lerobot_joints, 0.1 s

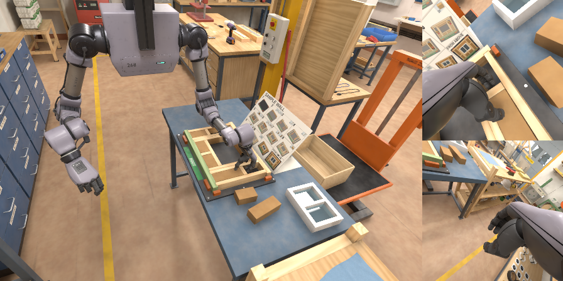R joints -11 24 127 35 -77 -14, 400 -291 161, 0 0 -100, 87 50 0, 29, tips 15 25 124, 22 69 126, 5 68 125, -11 40 66, -27 38 60. L joints 4 10 95 -4 -98 88, 414 361 59, -1 -39 -92, -1 -92 39, 59, tips 15 -10 124, 24 -83 126, 5 -84 125, -11 -40 66, -27 -38 59. Torso joints 615. Base. Camera 1070 -152 894, -69 34 -64, 38 92 8
{"right_j1.pos": -11.0, "right_j2.pos": 24.2, "right_j3.pos": 126.9, "right_j4.pos": 34.9, "right_j5.pos": -76.9, "right_j6.pos": -13.8, "right_grip.pos": 30, "right_thumb_x.pos": 15.3, "right_thumb_y.pos": 24.9, "right_thumb_z.pos": 124.0, "right_index_x.pos": 22.4, "right_index_y.pos": 68.6, "right_index_z.pos": 125.5, "right_middle_x.pos": 5.0, "right_middle_y.pos": 68.2, "right_middle_z.pos": 125.0, "right_ring_x.pos": -11.3, "right_ring_y.pos": 40.2, "right_ring_z.pos": 65.7, "right_little_x.pos": -27.1, "right_little_y.pos": 37.9, "right_little_z.pos": 59.7, "left_j1.pos": 3.5, "left_j2.pos": 9.6, "left_j3.pos": 94.9, "left_j4.pos": -4.4, "left_j5.pos": -98.2, "left_j6.pos": 88.0, "left_grip.pos": 61, "left_thumb_x.pos": 14.7, "left_thumb_y.pos": -9.9, "left_thumb_z.pos": 124.1, "left_index_x.pos": 23.8, "left_index_y.pos": -83.3, "left_index_z.pos": 125.6, "left_middle_x.pos": 5.0, "left_middle_y.pos": -83.5, "left_middle_z.pos": 125.3, "left_ring_x.pos": -11.3, "left_ring_y.pos": -40.4, "left_ring_z.pos": 65.9, "left_little_x.pos": -27.1, "left_little_y.pos": -37.8, "left_little_z.pos": 59.3, "t1.pos": 615.3, "forward.pos": 0.0, "left.pos": 0.0, "turn_left.pos": 0.0}

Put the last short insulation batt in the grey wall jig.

{"right_j1.pos": -11.0, "right_j2.pos": 24.2, "right_j3.pos": 126.9, "right_j4.pos": 34.9, "right_j5.pos": -76.9, "right_j6.pos": -13.8, "right_grip.pos": 30, "right_thumb_x.pos": 15.3, "right_thumb_y.pos": 24.9, "right_thumb_z.pos": 124.0, "right_index_x.pos": 22.4, "right_index_y.pos": 69.3, "right_index_z.pos": 125.3, "right_middle_x.pos": 5.0, "right_middle_y.pos": 68.6, "right_middle_z.pos": 124.8, "right_ring_x.pos": -11.5, "right_ring_y.pos": 40.1, "right_ring_z.pos": 65.2, "right_little_x.pos": -27.1, "right_little_y.pos": 37.8, "right_little_z.pos": 59.4, "left_j1.pos": 4.2, "left_j2.pos": 5.9, "left_j3.pos": 98.1, "left_j4.pos": -15.0, "left_j5.pos": -101.7, "left_j6.pos": 85.7, "left_grip.pos": 61, "left_thumb_x.pos": 14.8, "left_thumb_y.pos": -9.6, "left_thumb_z.pos": 124.4, "left_index_x.pos": 23.8, "left_index_y.pos": -83.1, "left_index_z.pos": 125.6, "left_middle_x.pos": 5.0, "left_middle_y.pos": -83.5, "left_middle_z.pos": 125.3, "left_ring_x.pos": -11.5, "left_ring_y.pos": -40.4, "left_ring_z.pos": 66.0, "left_little_x.pos": -27.3, "left_little_y.pos": -37.7, "left_little_z.pos": 59.4, "t1.pos": 615.2, "forward.pos": 0.0, "left.pos": 0.2, "turn_left.pos": 0.0}
